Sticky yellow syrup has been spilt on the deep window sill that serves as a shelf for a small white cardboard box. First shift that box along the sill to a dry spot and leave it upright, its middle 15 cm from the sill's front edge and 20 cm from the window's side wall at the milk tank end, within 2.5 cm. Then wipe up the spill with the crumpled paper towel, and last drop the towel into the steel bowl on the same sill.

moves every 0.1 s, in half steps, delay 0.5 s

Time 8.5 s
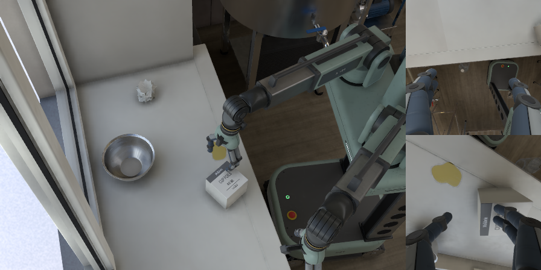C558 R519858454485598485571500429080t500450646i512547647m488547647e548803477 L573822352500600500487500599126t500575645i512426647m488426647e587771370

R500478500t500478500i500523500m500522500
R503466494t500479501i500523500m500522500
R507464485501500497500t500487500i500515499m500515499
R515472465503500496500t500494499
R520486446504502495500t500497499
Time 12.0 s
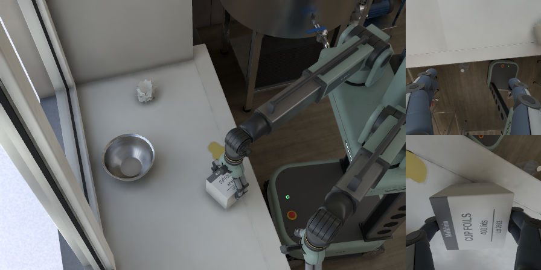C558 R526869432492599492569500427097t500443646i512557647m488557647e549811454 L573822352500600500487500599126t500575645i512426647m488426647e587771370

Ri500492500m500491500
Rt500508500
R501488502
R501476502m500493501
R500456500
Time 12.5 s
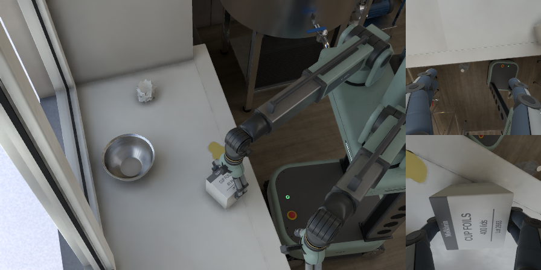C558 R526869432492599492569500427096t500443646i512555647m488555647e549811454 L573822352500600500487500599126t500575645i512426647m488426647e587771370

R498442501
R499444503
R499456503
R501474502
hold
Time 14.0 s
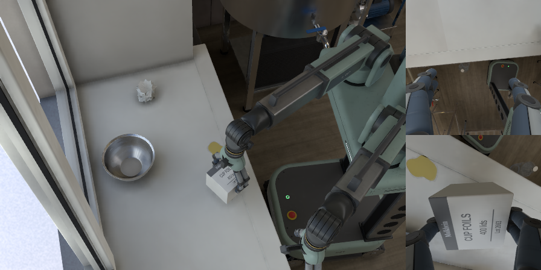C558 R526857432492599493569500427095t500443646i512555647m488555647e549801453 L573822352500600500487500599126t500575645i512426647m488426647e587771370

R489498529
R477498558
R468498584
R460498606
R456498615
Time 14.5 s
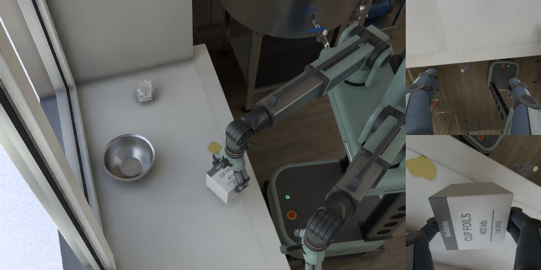C558 R526858432492599493569500428095t500443646i512555647m488555647e549801453 L573822352500600500487500599126t500575645i512426647m488426647e587771370

R454500621
R453500622
R454500623
R454498623
R454498621
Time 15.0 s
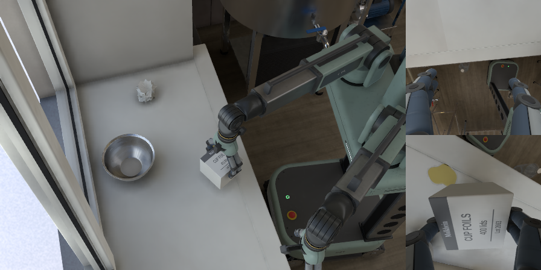C558 R520858448492599492569500428095t500443646i512555647m488555647e545802465 L573822352500600500487500599126t500575645i512426647m488426647e587771370

R454500621
R454500621
R454500623
R453500622
R454500621
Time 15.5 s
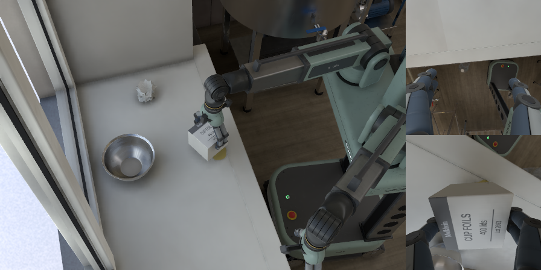C558 R509859478492599492569499428095t500443646i512555647m488555647e536802493 L573822352500600500487500599126t500575645i512426647m488426647e587771370

R456500615
R459500609
R467510586
R476520561
R489530534
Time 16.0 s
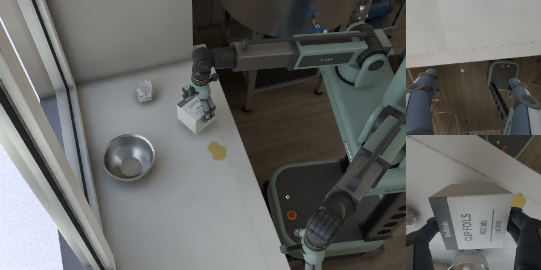C558 R499859503492599492569499428095t500443646i512555647m488555647e529803511 L573822352500600500487500599126t500575645i512426647m488426647e587771370

R493534517
R498534505
R499530503t500506501i500495501m500495500
R500520500t500502500i500498500m500498500
Rt500499500i500501500m500501500
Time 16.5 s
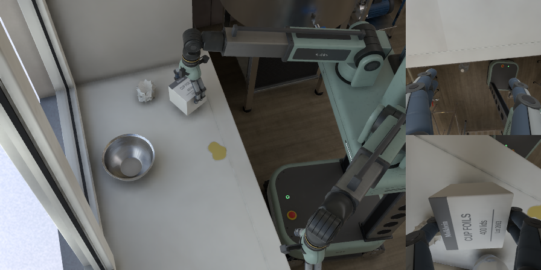C558 R492863524492599492569499428095t500443646i512555647m488555647e521806531 L573821352500600500487500599126t500575645i512426647m488426647e587771370

Rt500497500i500503500m500503500
Rt500496500i500505500m500505500
Rt500490500i500513500m500512500
Rt500490500i500510500
R501498502t500494500
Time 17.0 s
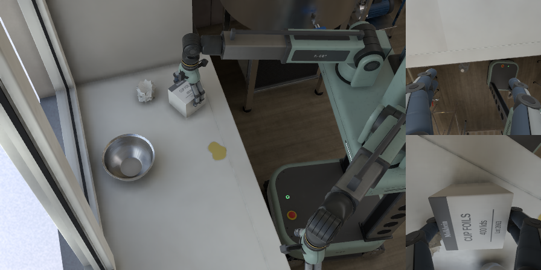C558 R491869524492599492569500427097t500441645i512555647m488555647e521811531 L573821352500600500487500599126t500575645i512426647m488426647e587771370

Rt500499500
hold
hold
hold
hold
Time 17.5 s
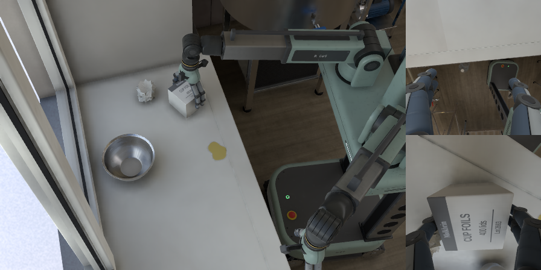C558 R491869524492599492569500427120t500430645i512567647m488567647e521811531 L573821352500600500487500599126t500575645i512426647m488426647e587771370

hold
R501486502t500494500i500506500m500506500
R502468504
R505438504
R502414508t500504500i500493500m500493500
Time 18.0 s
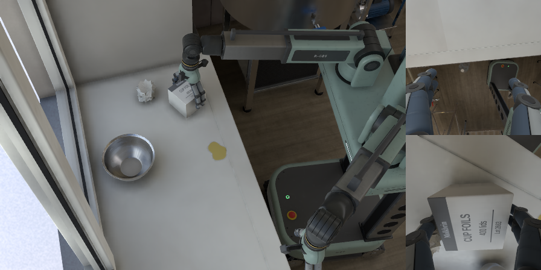C558 R491869524492599492569500427120t500431645i512568647m488568647e521811531 L573821352500600500487500599126t500575645i512426647m488426647e587771370

R485404515496508505500t500513500i500488500m500488500
R460412522492516511500i500489500m500489500
R433448528489524517500t500510499i500496499m500491499
R413484529485530522500t500505500i500496500m500496500
R403510528484532525500t500499500i500496500m500497500
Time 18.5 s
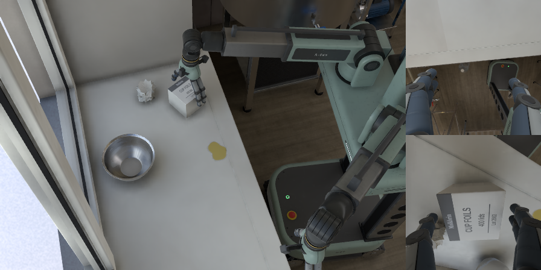C558 R492860525492599492569500428126t500426646i512572647m488573647e521803532 L573821352500600500487500599126t500575645i512426647m488426647e587771370

R399522528484532525500t500499500i500497500m500499500
R404536521486530524500t500501500
R415548515488524520500t500502500i500498500m500498500
R439550506492516514500t500506501i500495501m500495501
R466540500t500502500i500498500m500499500
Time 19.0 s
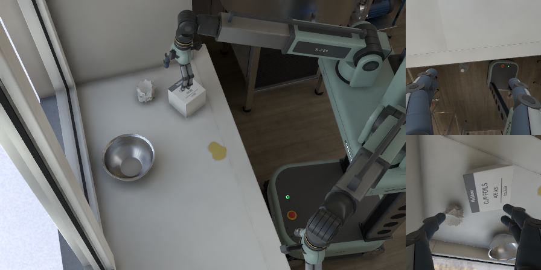C558 R477850530477596487554501416103t500440646i512560647m488559647e515796539 L573821352500600500487500599126t500575645i512426647m488426647e587771370

R487524498t500500499i500501500m500501500
Rt500498499
R500502500
hold
hold
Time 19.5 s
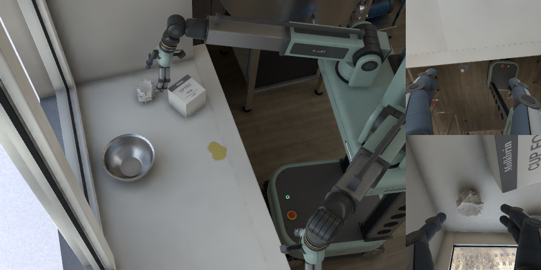C558 R460859533463591484540500408096t500443646i512555647m488556647e507806543 L573821352500600500487500599126t500575645i512426647m488426647e587771370

R501504506501500497500t500507501i500496500m500496500
R499512510502500495500
R493530508503500494500t500506500i500496500
R488544502t500502500i500496500m500496500
R481552494i500496500m500496500
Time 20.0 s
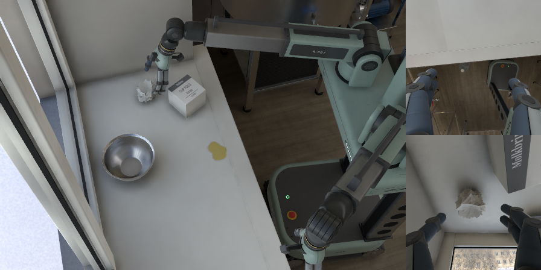C558 R459860533462591484540500408100t500441645i512557647m488557647e507808543 L573821352500600500487500599126t500575645i512426647m488426647e587771370

R480554493t500496500i500500499m500501500
R483544493t500504500i500496500m500496500
R488534495t500502500i500499500m500498500
R494518497t500507500i500494500m500495500
Rt500499500i500499500m500500499
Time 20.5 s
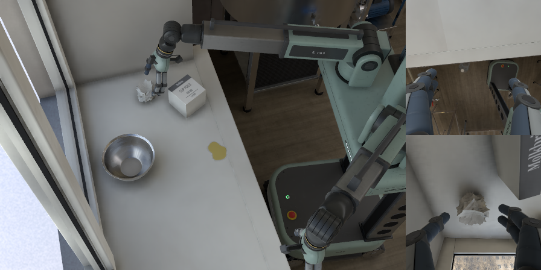C558 R457868534466593485540500408088t500447646i512552647m488552647e503813543 L573821352500600500487500599126t500575645i512426647m488426647e587771370

Rt500499500i500501500m500501500
Rt500503500i500494500m500495500
Rt500511500i500488500m500488500
Rt500512500i500488500
Rt500509500i500488500m500488500
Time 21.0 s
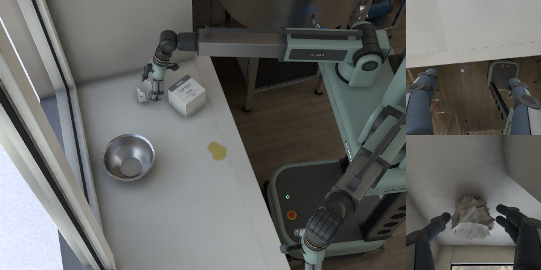C558 R455875533465593485540500408081t500451646i512548646m488549647e501819542 L573821352500600500487500599126t500575645i512426647m488426647e587771370

Rt500506500i500488500m500488500
Rt500511500i500488500m500488500
Ri500495500m500488500
Rt500499499i500494499m500494499
Rt500504499m500496499
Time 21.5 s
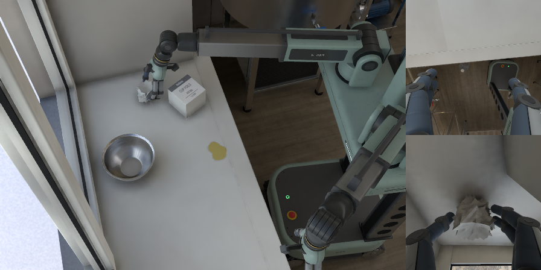C558 R455875533465593485540500408063t500459646i512537647m488539647e501819542 L573821352500600500487500599126t500575645i512426647m488426647e587771370

Rt500513497i500489498m500490498
Rt500524495i500485496m500485496
Rt500524495i500484496m500483496
R501496502t500521495i500485496m500484496
R501486502t500518495i500486496m500484496
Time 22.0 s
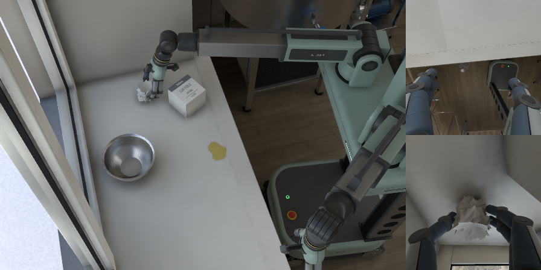C558 R455875533465593485540500408055t500459646i512529647m488532647e501819542 L573821352500600500487500599126t500575645i512426647m488426647e587771370

R504468503t500517495i500486496m500484496
R506438503i500487497
R509410504t500513497i500490498m500488498
R514388504t500510498i500492499m500491499
R520382498t500507499i500495499m500493499
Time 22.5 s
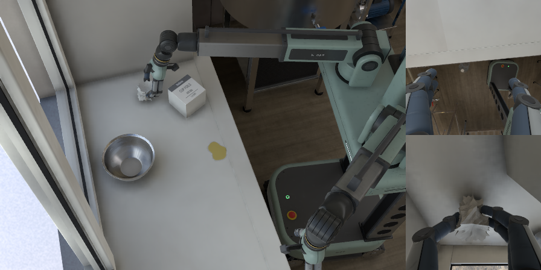C558 R455874533465593485540500408032t500473644i512520645m488525646e501819542 L573821352500600500487500599126t500575645i512426647m488426647e587771370

R541402475t500505499i500495499m500494499
R565432448t500504499i500496499m500495499
R585464426t500504499i500497499m500495499
R594486417t500505499m500496499
R596496413t500505499i500497499
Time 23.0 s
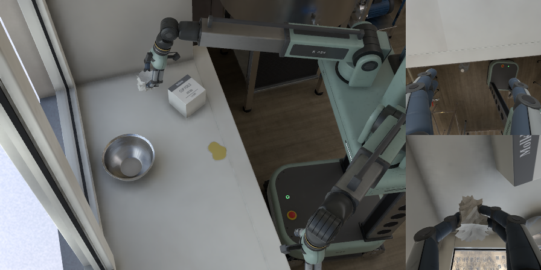C558 R457855533465593485540500408031t500473645i512519646m488524647e503802542 L573821352500600500487500599126t500575645i512426647m488426647e587771370

R596500413t500505499
R596498413t500506499
R596498413t500508499i500494499m500493499
R596498413t500510498i500493498m500492498
R597500415
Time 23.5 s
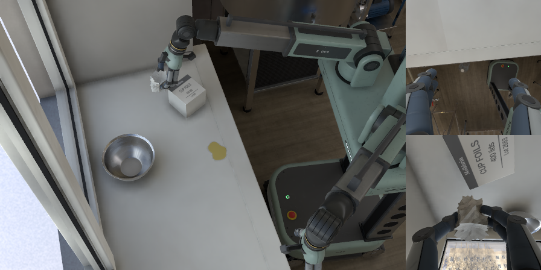C558 R475846518465593485540501408037t500469646i512521647m488526647e520795529 L573821352500600500487500599126t500575645i512426647m488426647e587771370

R596500413t500508498i500494498m500493498
R594500414t500506499i500496499m500494499
R594500414t500505499m500495499
R593508415i500497499
R579534423t500504499m500495499
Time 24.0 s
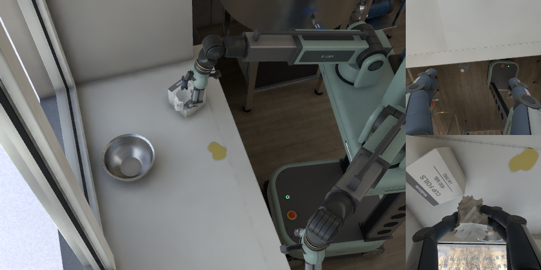C558 R494846500465593486540501408036t500470646i512521647m488526647e537796516 L573821352500600500487500599126t500575645i512426647m488426647e587771370

R558566436t500505499
R530590459t500507499i500495499m500494499
R508598477t500510498i500493498m500492498
R496582493
R495556498
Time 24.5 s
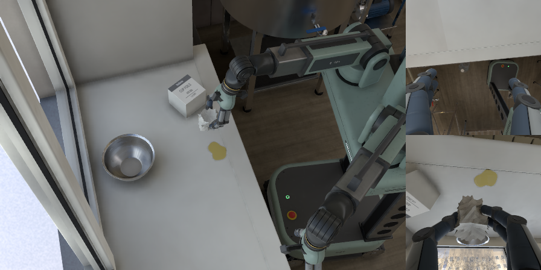C558 R517848478465593486540501408038t500469646i512522647m488526648e560798498 L573821352500600500487500599126t500575645i512426647m488426647e587771370

R496528500t500507499i500495499m500493498
Rt500506499m500494498
Ri500496499m500495499
Rt500505499
Ri500496499
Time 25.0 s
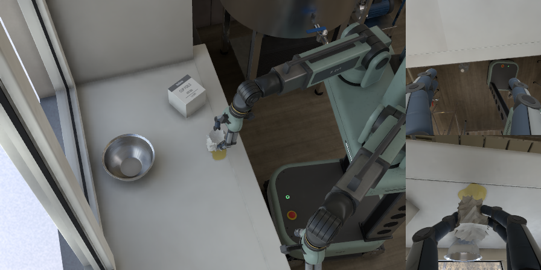C558 R520867472465593486540500408036t500470646i512521647m488525647e563813493 L573821352500600500487500599126t500575645i512426647m488426647e587771370

hold
Rt500507499
Ri500495499m500493499
Rt500508498m500493498
hold
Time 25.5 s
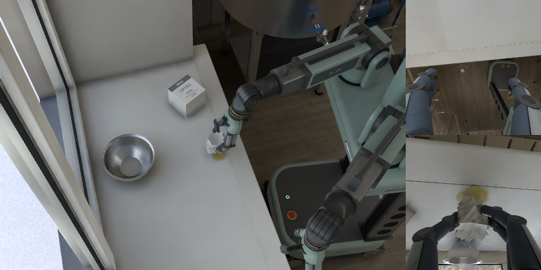C558 R520869472465593485540500408038t500469646i512521647m488526647e562814493 L573821352500600500487500599126t500575645i512426647m488426647e587771370

Rt500507499
Rt500506499i500496499m500495499
R501504502
R500516500t500506499
R502530499
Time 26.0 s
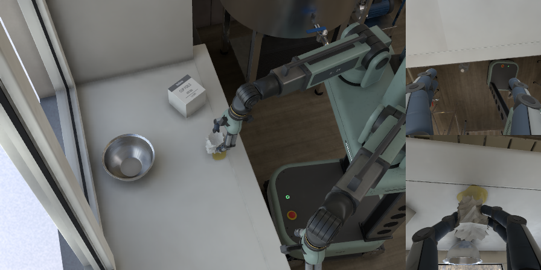C558 R520869472465593485540500408037t500470646i512521647m488525647e562814493 L573821352500600500487500599126t500575645i512426647m488426647e587771370

R502542499
R500542500
R496532500
R492518498
R492508489t500505499
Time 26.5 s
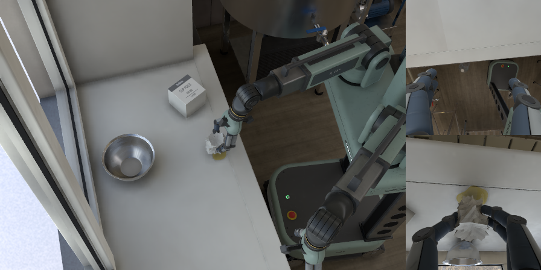C558 R520871472465593485540500408038t500469646i512521647m488526647e563817493 L573821352500600500487500599126t500575645i512426647m488426647e587771370

R497506481
R507504476t500506499
R517504481t500508499i500495499m500493499
R527504495t500510498i500494498m500492498
R528504510
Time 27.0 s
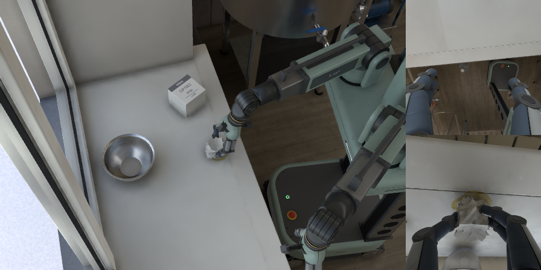C558 R519877471465593485540500408037t500469646i512521647m488526647e562821492 L573821352500600500487500599126t500575645i512426647m488426647e587771370

R523504526t500509499i500496499m500494499
R513502536t500507499i500497499m500495499
R499502544t500506499m500496499
R483502544t500505499i500497499m500496499
R468502538t500504499i500497499m500496499
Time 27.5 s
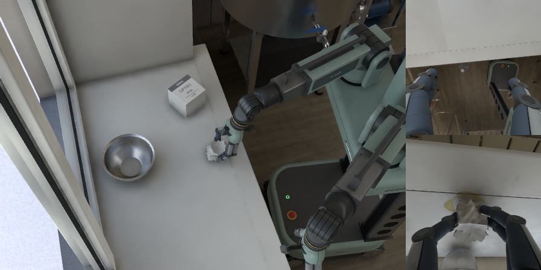C558 R523877468465593486540501408035t500469646i512519646m488524647e565822491 L573822352500600500487500599126t500575645i512426647m488426647e587771370

R458502523
R454502503t500505499m500494499
R457502480t500507499i500494499m500492499
R469504460t500509498i500493498m500491498
R487504448m500491498
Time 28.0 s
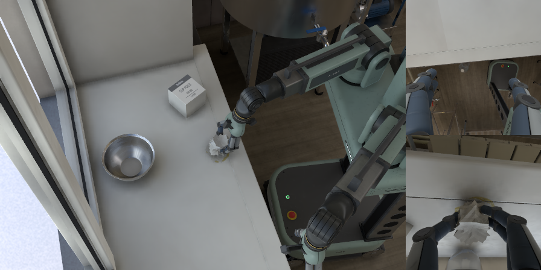C558 R522877476465593485540500408037t500470646i512521647m488526647e565822497 L573821352500600500487500599126t500575645i512426647m488426647e587771370

R505504443i500495499m500493498
R523502446t500507499i500496500m500494499
R540502457t500506499i500497500m500495499
R554502477t500505499m500496499
R560502501t500505499i500498499m500496499
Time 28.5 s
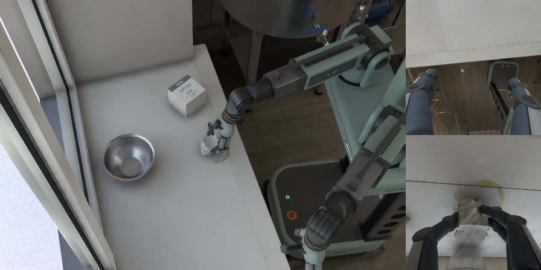C558 R514877472465593486540500408034t500471645i512519646m488524647e557821493 L573821353500600500488500599126t500575645i512426647m488426647e587771370

R555502529t500505499
R542502552
R523502567t500507499i500495499m500494499
R499502578t500509498i500494498m500492498
R475502575t500509498i500493498
